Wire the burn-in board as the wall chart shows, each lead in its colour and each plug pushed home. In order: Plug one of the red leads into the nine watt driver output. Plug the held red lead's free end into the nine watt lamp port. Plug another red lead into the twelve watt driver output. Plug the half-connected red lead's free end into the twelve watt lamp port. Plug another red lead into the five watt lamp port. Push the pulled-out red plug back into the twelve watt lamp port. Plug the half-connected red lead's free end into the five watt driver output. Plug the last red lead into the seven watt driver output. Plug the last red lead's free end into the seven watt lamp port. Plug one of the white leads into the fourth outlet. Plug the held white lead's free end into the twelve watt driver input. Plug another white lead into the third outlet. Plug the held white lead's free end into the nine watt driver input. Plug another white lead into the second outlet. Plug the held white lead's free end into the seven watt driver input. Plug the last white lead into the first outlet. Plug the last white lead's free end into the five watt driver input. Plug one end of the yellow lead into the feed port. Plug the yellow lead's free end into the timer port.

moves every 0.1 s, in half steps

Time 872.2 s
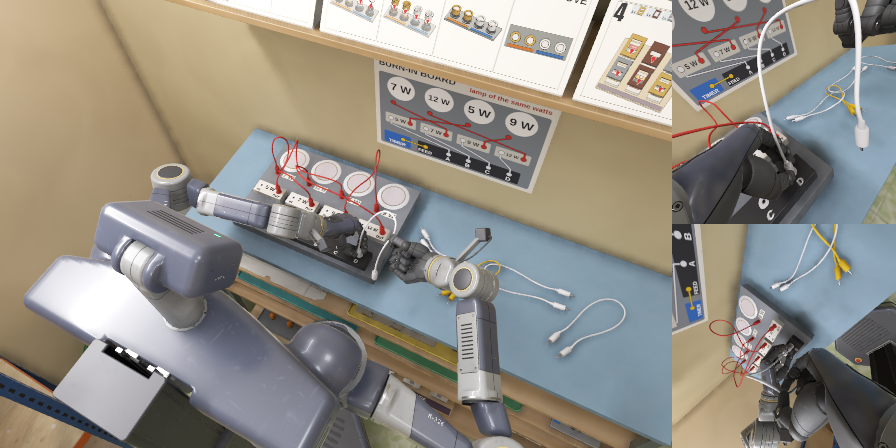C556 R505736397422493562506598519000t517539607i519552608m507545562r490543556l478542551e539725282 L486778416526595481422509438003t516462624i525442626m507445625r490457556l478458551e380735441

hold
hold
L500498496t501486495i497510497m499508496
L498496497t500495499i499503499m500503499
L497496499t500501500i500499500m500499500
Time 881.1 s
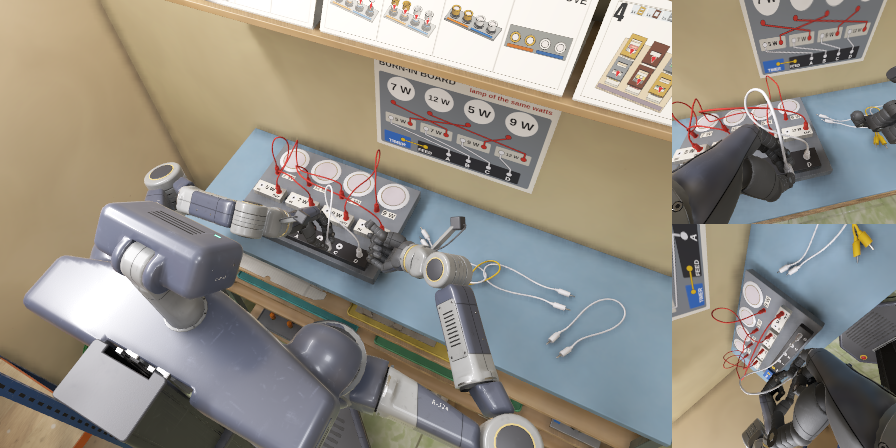C556 R494734403422493562508598521033t515513609i516580610m506544574r490540566l479539559e543720288 L469758411540588475464490407005t515464624i524444626m506445626r490458556l478458551e378734441

R515498491516492481500t502513497i502489497 L501510497504500502500
R524498486522488470500i501489498 L502522496509500504500
R532500483525486464500t501511499i501489500 L509538495515502505500
R536504483526484458500t500506500i500495500 L518546499520502506500
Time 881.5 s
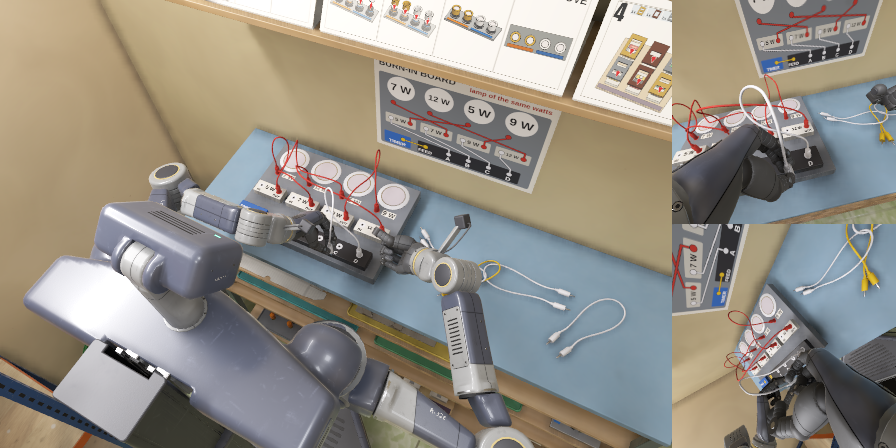C556 R499734400417499556522591534017t517525606i517569608m506544574r490540566l479539559e541724285 L470762411539590479464493407005t515464624i524444626m506445626r490458556l478458551e381735441

R538514486526484454500t500504500i500495500e487518482 L529534513523500507500
R540524490525484452500i500497500e488514488 L534516529523500507500
R541532494519482451500t500496499i501496499m500500499 L537506546518500506500
R544538499517484450500t500499500i500499500m499500500 L540502558509500504500e512482504
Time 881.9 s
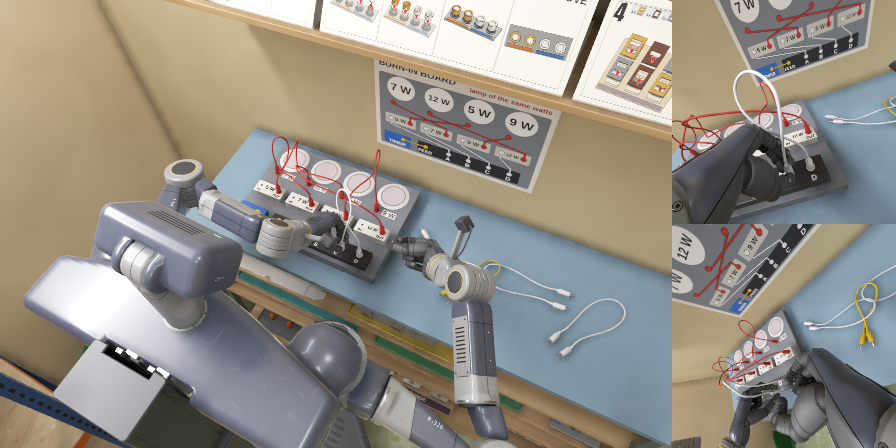C556 R509740397414523545548568556009t517529606i518563608m506544574r490540566l479539559e538728282 L478769417533594495464507407005t515464624i524444626m506445626r490458556l478458551e389733442

R544542504514484450500i500499500 L539498568505500501500e503480505
R544542504510484447500t500504499i500497499m500500498r500500498l500500499 L536498567e498486504
R545542505507484446500t500501500i500500499m501500500r499500500l500500501 L532502560e498496501
R545542505503484447500t500501500i500501500m500500501r500500501l500500501 L525508550
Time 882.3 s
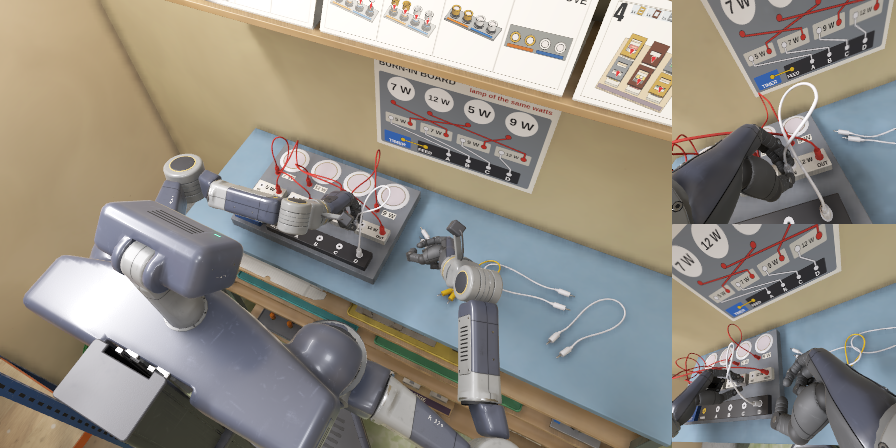C556 R521751398424553537561540568007t517530606i518561607m506543573r490540565l478539559e538729283 L487769432531595497463509407005t515464624i524444626m506445626r490458556l478458551e390730443

R544542504500484446500r500500501 L516514535
R543542505499482447500e513480513 L509516518
R543542505494484448500 L501512506
R541544506491484447500 L498504501
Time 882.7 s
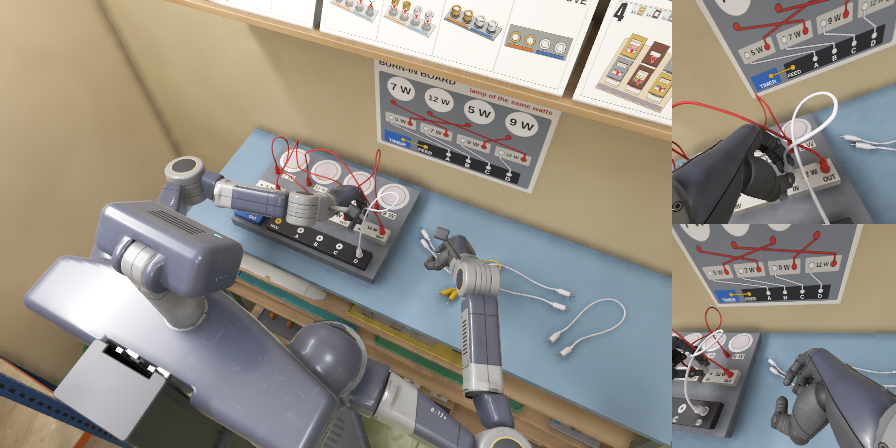C556 R532762399447580527563516576007t517530606i518563608m506543574r490540566l478539560e541725286 L490773437532595497463509407005t515464624i524444626m506445626r490458556l478458551e390731442

R541544506488484449500
R541544506486484450500e519472531
R539544507483484452500e520470541
R537544508482486455500e519480542
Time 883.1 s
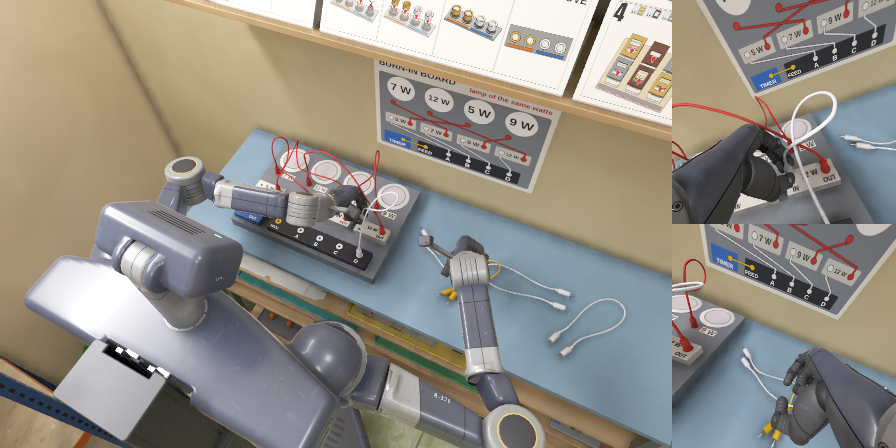C556 R542772400475596514556503583007t517530606i518563608m506543574r490540566l478539560e545720293 L490773437532595497464509407005t515464624i524444626m506445626r490458556l478458551e390731442

R531542505483488464500 L497500499
R521536504486492473500
R510524501492496484500
R502514499496498493500
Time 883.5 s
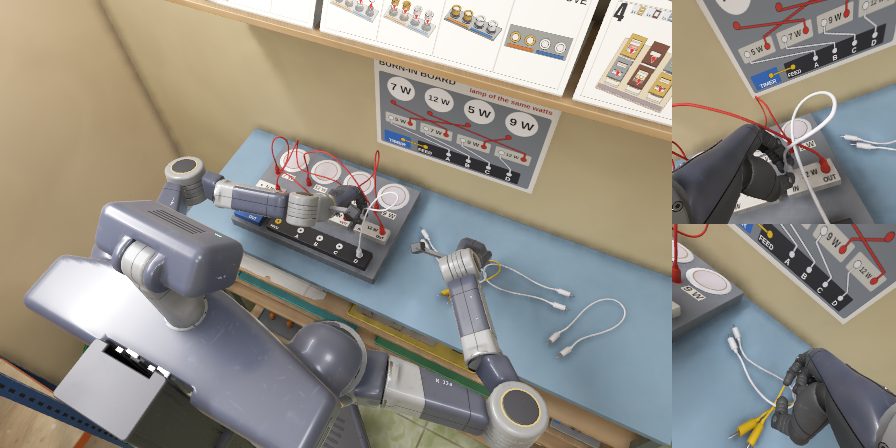C556 R549781401498600501549500587007t517530606i518563608m506543574r490540566l478539560e547719299 L490773438532595497464509407005t515464624i524444626m506445626r490458556l478458551e390732442

hold
R497500499
hold
hold
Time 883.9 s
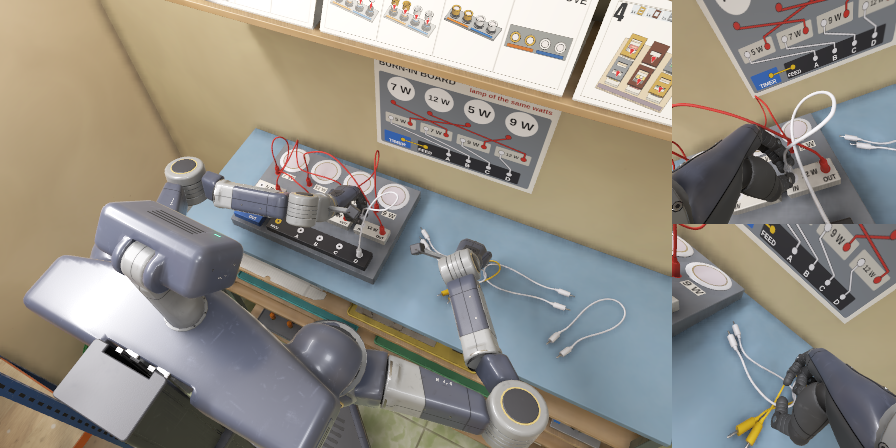C556 R550782400500600500549500587007t517530606i518563608m506543574r490540566l478539560e547719300 L490773437532595497464509407005t515464624i524444626m506445626r490458556l478458551e390732442

hold
hold
hold
R496496500
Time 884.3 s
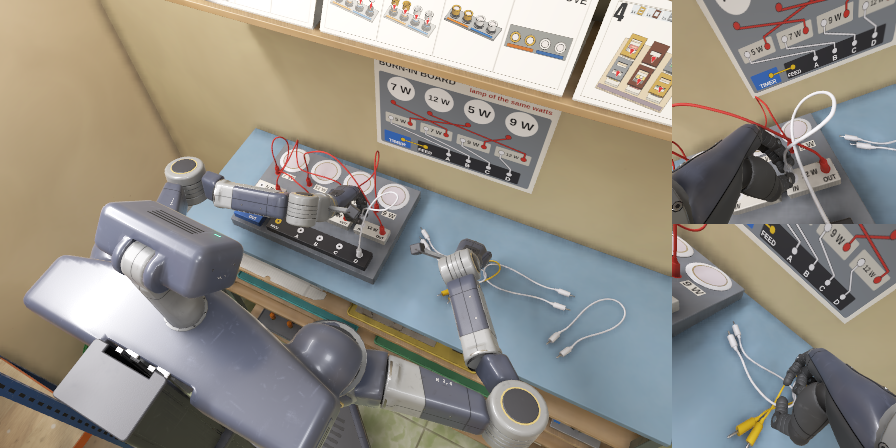C556 R549782400500600500549500587007t517530606i518563608m506543574r490540566l478539560e547719300 L490773438532595497464509407005t515464624i524444626m506445626r490458556l478458551e390732442

hold
hold
hold
L496502500499500491500
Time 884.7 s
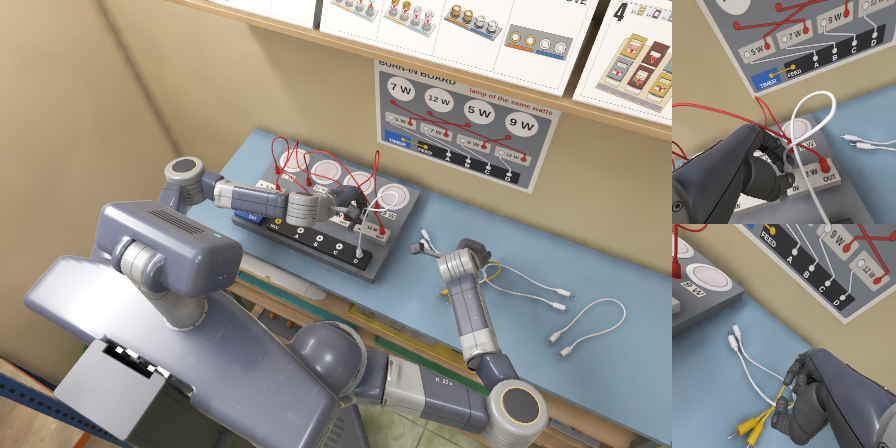C556 R549782401500600500549500587007t517530606i518563608m506543574r490540566l478539560e547719300 L490773438532595497464509407005t515464624i524444626m506445626r490458556l478458551e390732442

L496506500500500484500
L494510501501500486500e476516496
L496510500502500492500
L497510499500500496500
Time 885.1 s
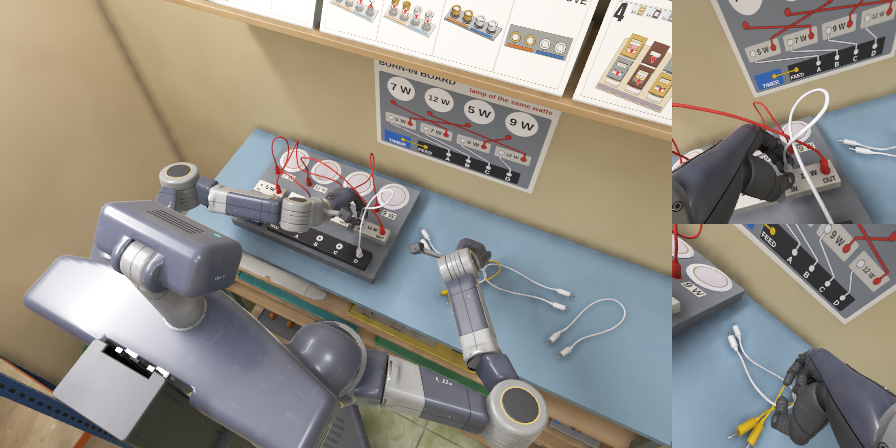C556 R549782401500600500549500587007t517530606i518563608m506543574r490540566l478539560e547719300 L490775438541591497464513407005t515464624i524444626m506445626r490458556l478458551e385735441

L497512499
L498508501500500500500
L497506499
hold
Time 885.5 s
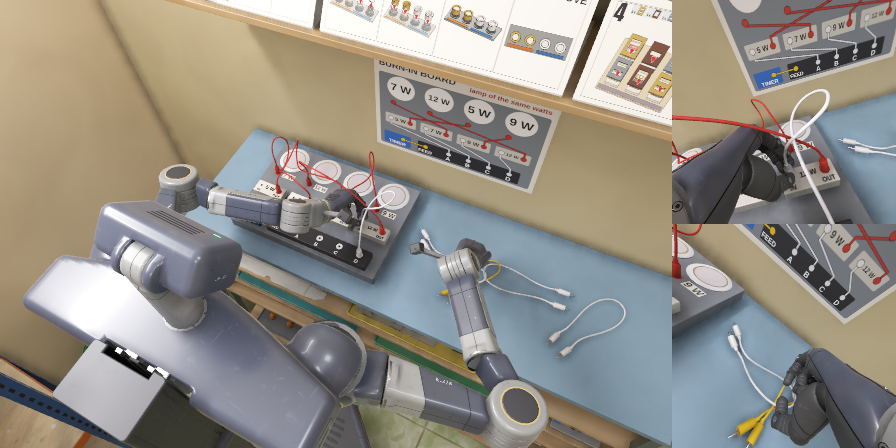C556 R549782400500600500549500587007t517530606i518563608m506543574r490540566l478539560e547719300 L490776438541591497464513408005t515464624i524444626m506445626r490458556l478458551e384736441

hold
hold
hold
hold
L498508501
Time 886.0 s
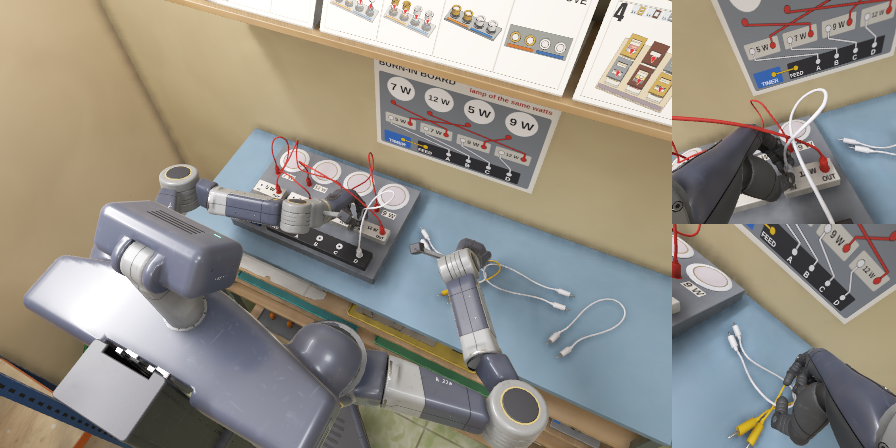C556 R549782400500600500549500587007t517530606i518563608m506543574r490540566l478539560e547719300 L490776438541591497464513408005t515464624i524444626m506445626r490458556l478458551e384736441

L498512501t502481493i498511496m499510495r500499500
L498514501t503479492i498512496
R500500500 L498514501m499511495
L499516498
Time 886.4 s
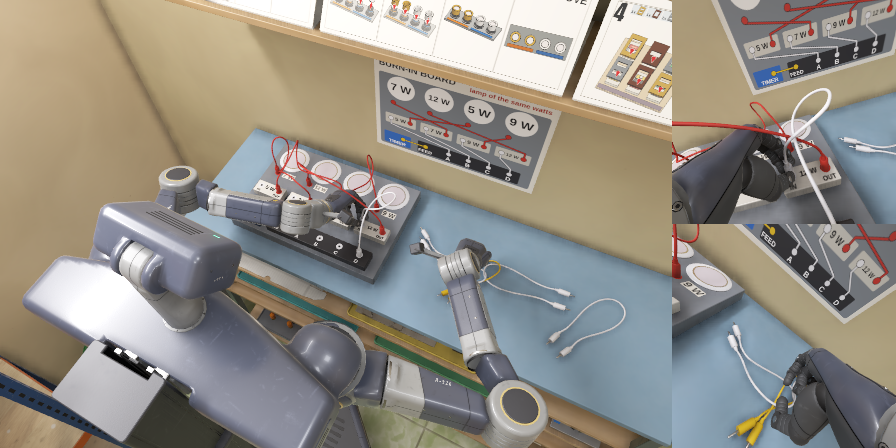C556 R549782400500600500549500587007t517530606i518563608m506543574r490540566l478539560e547719300 L490777438541591498464514408003t515463624i525443626m505446625r490457556l478458551e384737441

R498500501 L499518498
L499520498
L500522500
L500522500
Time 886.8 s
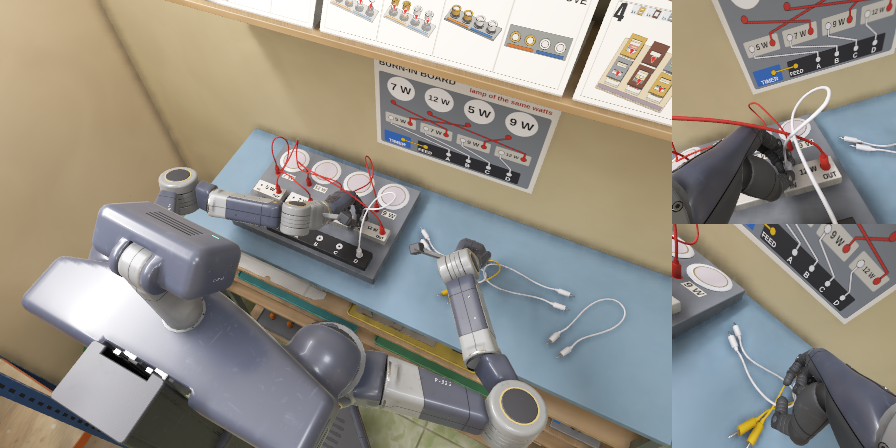C556 R549782400500600500549500587007t517530606i518563608m506543574r490540566l478539560e547719300 L489778438541591498464514408002t516462623i525445626m505446626r490457556l478458551e384738440

L500522500
L503518501
L503512501
L502506499
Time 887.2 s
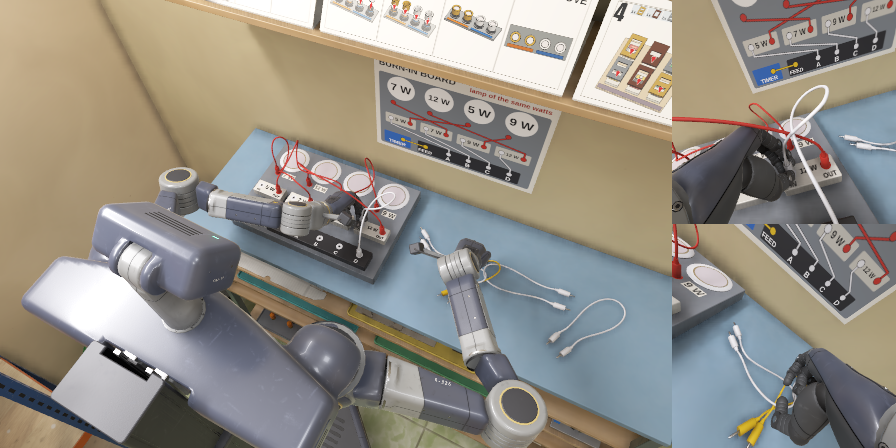C556 R549782401500600500549500587007t517530606i518563608m506543574r490540566l478539560e547719300 L489778438541591498464514408001t516462623i525445626m505447625r490457556l478458551e384738440

L502500499
hold
L502500499
hold
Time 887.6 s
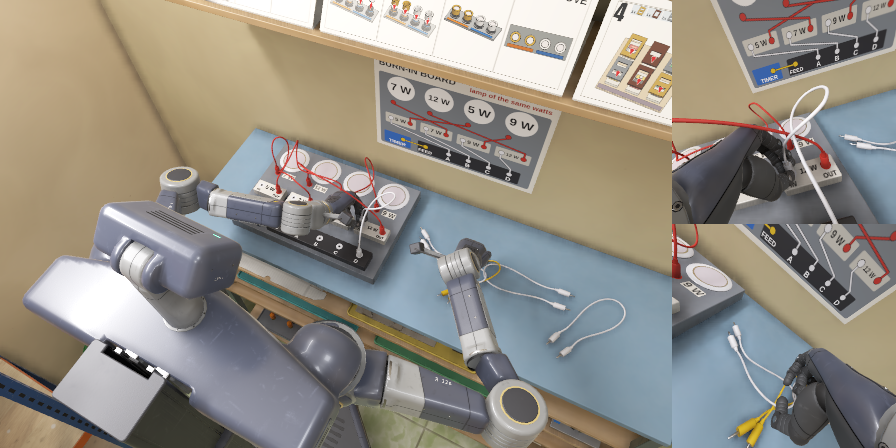C556 R549782401500600500549500587007t517530606i518563608m506543574r490540566l478539560e547719300 L489778438540592498464513408001t516462623i525445626m505447626r490457556l478458551e384738440

hold
hold
L502502499m500509495
Lt501491497i498504498m500502497r500502502l501502502
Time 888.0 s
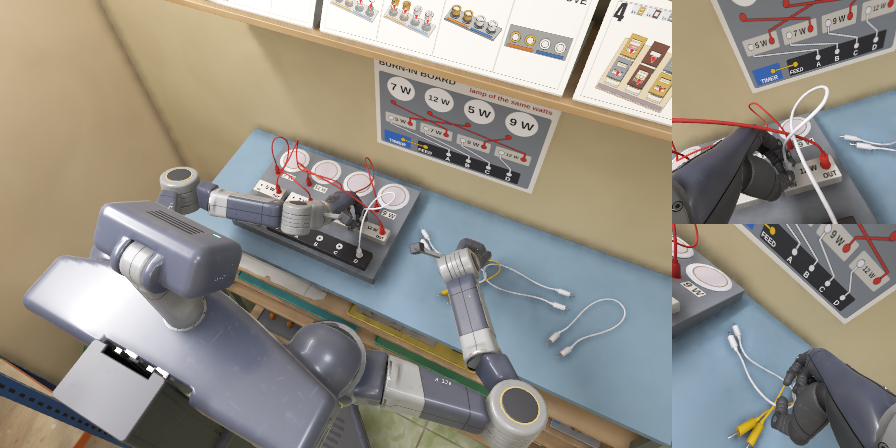C556 R549782401500600500549500587007t517530606i518563608m506543574r490540566l478539560e547719300 L489778438540591498464513408001t516462623i524446626m505447626r490457556l478458551e384738440

L502504499t500503500i500494500m501493499r500502507l501503504e501496502
Lt499509501i500489500m501489500l501502507e501498502
Lt499510501i500490500m501489501r500501505l500501507
L500500500497500499500t500508501m501494501r500500504
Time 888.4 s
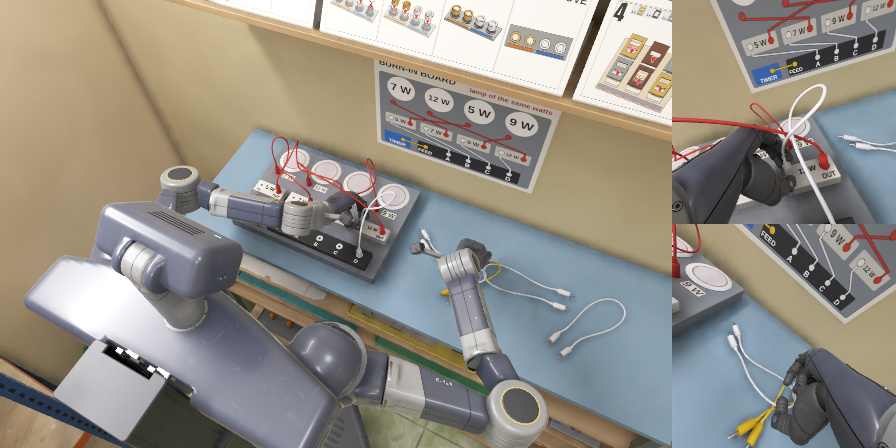C556 R549782401500600500549500587007t517530606i518563608m506543574r490540566l478539560e547720300 L490778438541591497464513408017t515469624i524436625m506437625r490459563l479461558e385737441

L500490500492500502500t500503500r500500504l500500504
L499484503485500507500i499500500r500500505
L500482504484500505500t500499500i500501500r500500504
L500482504487500506500
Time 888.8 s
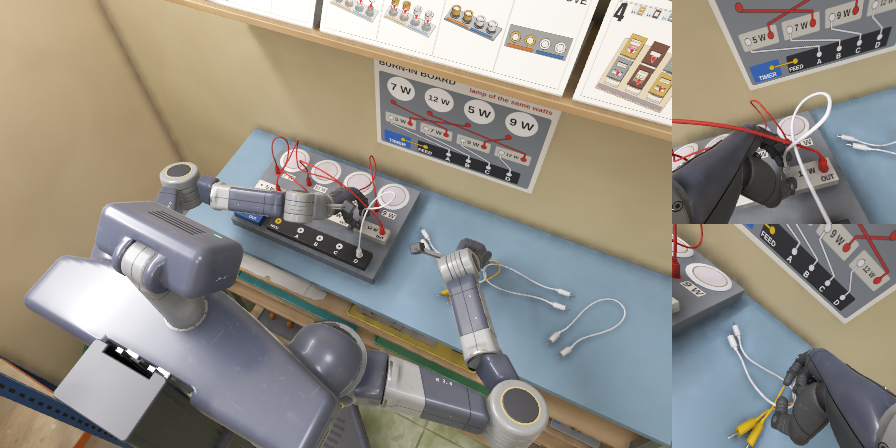C556 R549782401500600500549500587007t517530606i518563608m506543574r490540566l478539560e547719300 L490776438537592488464503407022t515472624i524435625m506435625r490460568l479461561e386735441

L500488500
L499494498r500500499l501500499
L497498499499502498500r500500498
Lt500496500i500504500m500505500r500500498l500500498
